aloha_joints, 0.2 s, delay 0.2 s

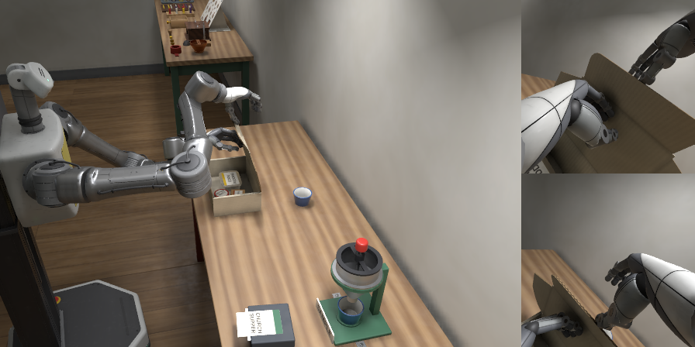R joints 87 44 -58 106 45 -80 68, 738 -34 1126, 36 7 -93, 91 19 36, 67, tips 12 11 134, 25 94 135, 7 95 135, -11 95 131. L joints 41 12 -44 106 -33 -64 132, 704 -46 1017, 71 -69 -16, -70 -67 -23, 23, tips 15 -30 134, 24 -68 135, 6 -69 135, -11 -72 131. Torso joints 602. Base. Camera 220 -1410 1832, 33 77 -55, 92 -38 1
[0.708, 0.215, -0.769, 1.844, -0.578, -1.120, 2.313, 0.22, 0.015, -0.030, 0.134, 0.024, -0.068, 0.135, 0.006, -0.069, 0.135, -0.011, -0.072, 0.131, 1.511, 0.773, -1.019, 1.847, 0.780, -1.388, 1.184, 0.65, 0.012, 0.011, 0.134, 0.025, 0.094, 0.135, 0.007, 0.095, 0.135, -0.011, 0.095, 0.131, 0.602, 0.000, 0.000, 0.000]

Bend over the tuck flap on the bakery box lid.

[0.700, 0.213, -0.770, 1.823, -0.590, -1.097, 2.325, 0.26, 0.015, -0.030, 0.134, 0.026, -0.074, 0.136, 0.006, -0.073, 0.136, -0.011, -0.072, 0.131, 1.446, 0.816, -1.024, 1.962, 0.753, -1.302, 1.170, 0.72, 0.010, 0.003, 0.134, 0.025, 0.095, 0.135, 0.007, 0.095, 0.135, -0.011, 0.095, 0.131, 0.600, 0.000, 0.000, 0.000]
